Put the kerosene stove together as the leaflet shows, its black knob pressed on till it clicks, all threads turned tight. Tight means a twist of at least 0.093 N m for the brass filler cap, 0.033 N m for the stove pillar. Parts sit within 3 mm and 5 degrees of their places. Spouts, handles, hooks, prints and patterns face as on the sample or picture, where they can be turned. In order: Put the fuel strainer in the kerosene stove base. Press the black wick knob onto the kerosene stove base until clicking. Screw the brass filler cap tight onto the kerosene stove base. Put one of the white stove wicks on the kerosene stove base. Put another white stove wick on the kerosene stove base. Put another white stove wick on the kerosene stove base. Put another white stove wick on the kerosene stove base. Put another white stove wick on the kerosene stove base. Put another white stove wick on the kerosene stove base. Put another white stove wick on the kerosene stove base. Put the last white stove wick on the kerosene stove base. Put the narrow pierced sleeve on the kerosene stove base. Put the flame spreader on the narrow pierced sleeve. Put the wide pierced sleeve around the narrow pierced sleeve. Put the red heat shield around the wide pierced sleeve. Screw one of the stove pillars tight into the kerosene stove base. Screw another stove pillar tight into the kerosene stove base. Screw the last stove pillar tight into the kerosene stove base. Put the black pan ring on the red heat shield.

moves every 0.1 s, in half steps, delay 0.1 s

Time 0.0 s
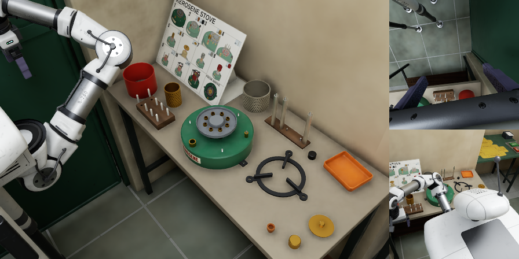C547 R355659470499600500432500574110e437637451

hold
B502498499
B507492496
B514484492
B520476487
B525470484
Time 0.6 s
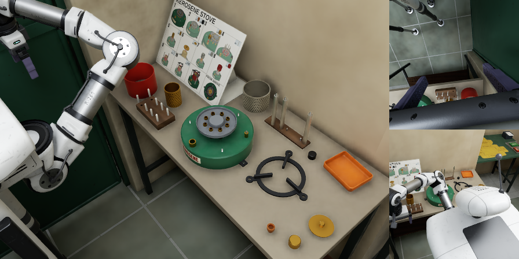C547 R369659468500600500435500576110e447637447

B529466482
B532463481
B533461479
B533461479
B531463480
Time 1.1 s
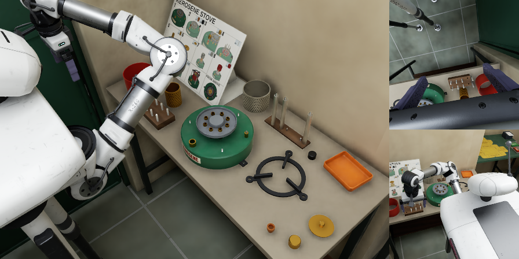C547 R405659461499600500441500580110e480637435

B528466483
B524472485
B519478489
B512486492
B505494497
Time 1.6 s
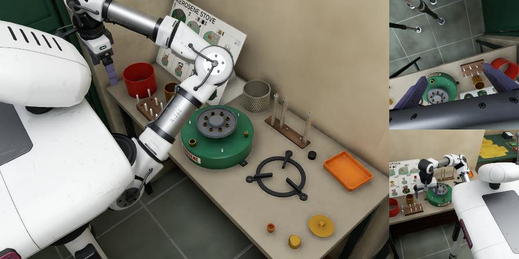C547 R425659456499600500444499583110e503637425

hold
hold
hold
hold
hold
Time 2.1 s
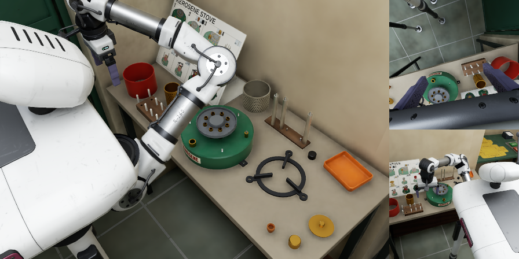C547 R425659456499600500444500583110e503637425

hold
E505505
E523523
E544544
E554554
E543543
hold
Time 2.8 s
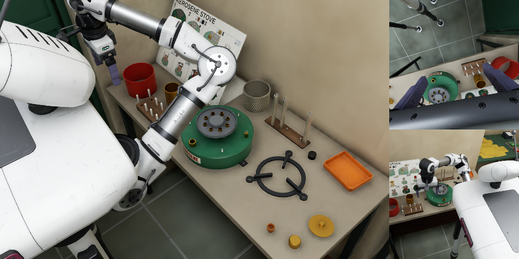C547 R425659456499600500444500583110e503637425

hold
hold
hold
hold
hold
R511504497500500500460
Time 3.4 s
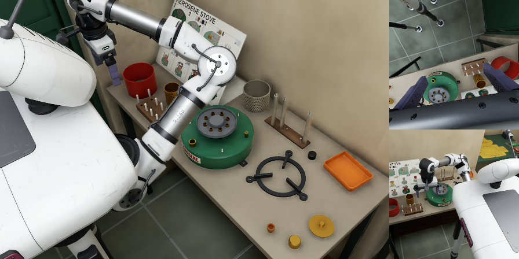C547 R425660456499600500444500583110e503637425

R525512494500502500460
R546522489500506500460
R566530483500506500460
R582536479500508500460e559522421
R589540474500508500460e560518403
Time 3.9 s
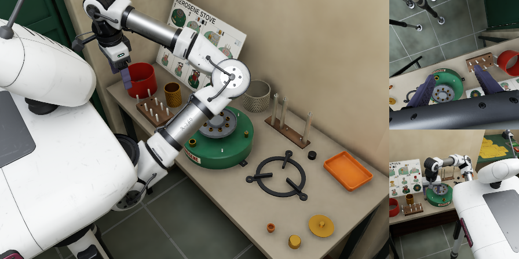C547 R439666453499600500448499586066e514643414

R590542470500508500469e555514391
R590544467500508500500e544510382
R588544463499510499500e536514382
R587544462499510499500e526516384
R586544460500508500500e516516382
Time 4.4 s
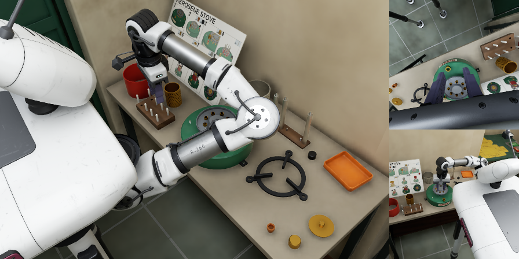C547 R464678444499600500456500590035e525648383

R583544457500508500500e505510377
R581544453500510500500e498516381
R580544449499510499500e489514384
R577544446499508499500e482516389
R575544445500508500500e471512389
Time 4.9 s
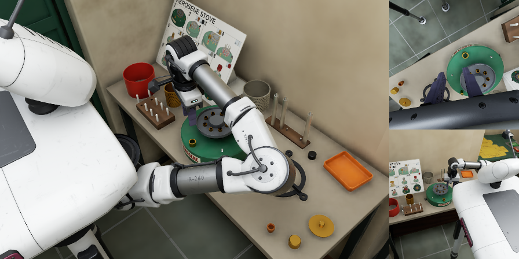C547 R486690431499600500463500593035e524652351

R574544443500508500500e470522399
R572544439500510497500e470534407
R570544436500510497500e456516407
R567544434500508500500e450516410
R564544431500508500500
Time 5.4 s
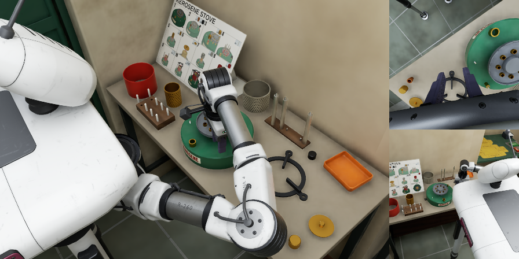C547 R507704412499600501472499596035e513658324

R562544430500510500500
R559544427499510499500
R557544427499508499500
R554544424499508499500
R551542421500510500500
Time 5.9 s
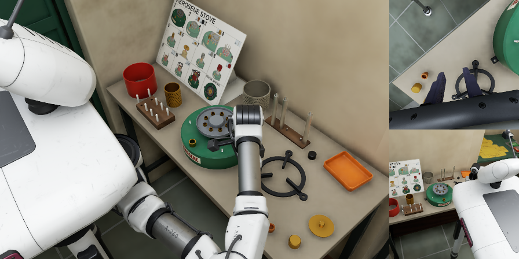C547 R523716392499600500480500598035e501671307

R549542420500510500500
R547542420499508499500
R541540429499508499500
R531536441
R518532464500504500500
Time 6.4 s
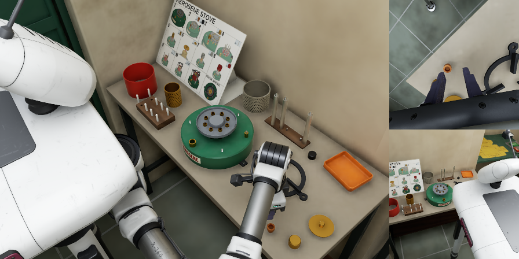C547 R533726374500600501487499599035e487679297

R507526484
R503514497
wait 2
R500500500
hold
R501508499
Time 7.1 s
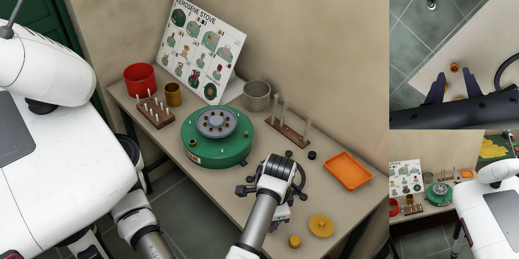C547 R534730372499600500488499599035e486681296

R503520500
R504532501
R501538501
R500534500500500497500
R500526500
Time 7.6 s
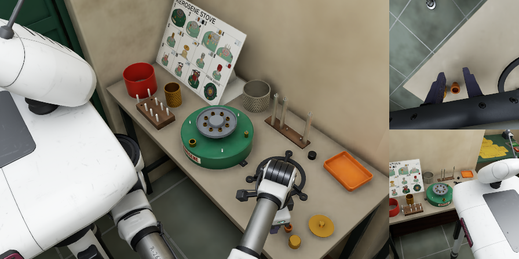C547 R535738372500600500488500599035e486685296

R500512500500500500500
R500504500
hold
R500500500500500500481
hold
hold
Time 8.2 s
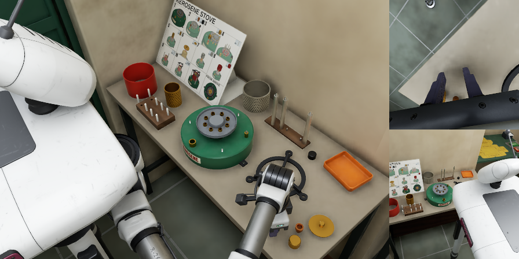C547 R535739372500600500488500599035e486686296

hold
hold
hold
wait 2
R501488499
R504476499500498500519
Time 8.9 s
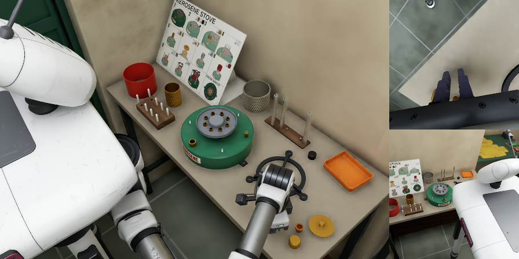C547 R535738372500600501488500599016e485685296

R520468500500492500500
R540464499500486500500
R559466496500478500500
R572472494500472500500
R565482496500474500500
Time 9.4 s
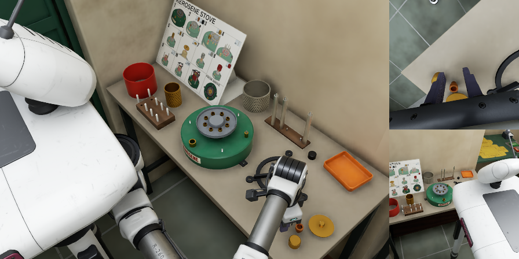C547 R545730371500600501475499597035e492680299

R551492499500480500500
R530504498499488499500
R513516498
hold
hold
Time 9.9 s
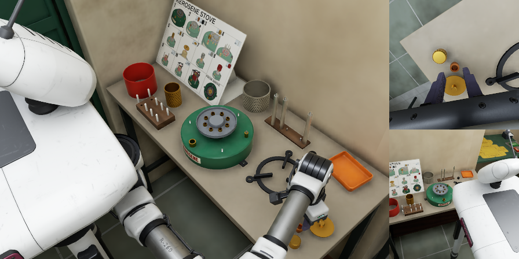C547 R554730371500600500463500593035e496680302

R500500500
hold
R500502500
R500508500
R501518501
R501528501
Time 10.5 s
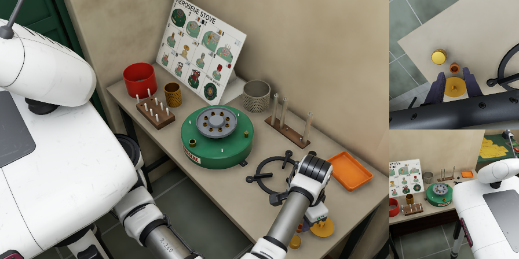C547 R555733371500600500463500593035e496681302

R500534503501500501500
R499532501
R500522500
R500510500
R500504500
